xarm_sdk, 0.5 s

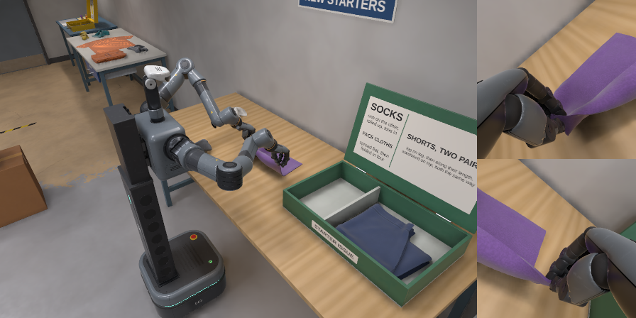R 525 -287 115, 0 0 -100, 100 2 0, 0, tips 14 45 121, 24 52 124, 6 58 125, -13 49 121. L 510 -36 118, 0 0 -100, -100 -3 0, 0, tips 16 -44 122, 24 -58 125, 6 -57 125, -13 -49 121. Base. Camera -310 -1376 1076, 40 72 -56, 85 -52 -6
right.set_servo_cartesian([524.6, -287.3, 114.7, -179.9, 0.0, 91.2])
right.set_gripper_position(0)
right.move_thumb(14.4, 45.4, 121.0)
right.move_index(23.9, 51.7, 123.7)
right.move_middle(5.6, 58.0, 125.2)
right.move_ring(-12.7, 49.1, 121.1)
left.set_servo_cartesian([510.3, -35.6, 118.1, -179.9, -0.1, -88.4])
left.set_gripper_position(0)
left.move_thumb(15.7, -43.6, 121.7)
left.move_index(24.5, -58.1, 125.5)
left.move_middle(5.6, -57.2, 125.0)
left.move_ring(-12.8, -49.3, 121.2)
base.move(0.0, 0.0, 0.0)

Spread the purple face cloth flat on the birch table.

right.set_servo_cartesian([473.3, -289.8, 74.9, -179.9, 0.2, 91.0])
right.move_thumb(22.7, 77.4, 101.6)
right.move_index(21.9, 31.0, 112.6)
right.move_middle(5.6, 43.7, 117.9)
right.move_ring(-12.9, 49.5, 121.2)
left.set_servo_cartesian([460.1, -36.4, 78.1, -180.1, -0.1, -88.3])
left.move_thumb(22.5, -78.1, 100.9)
left.move_index(22.5, -31.3, 112.3)
left.move_middle(5.6, -44.3, 118.7)
left.move_ring(-12.8, -49.2, 121.2)
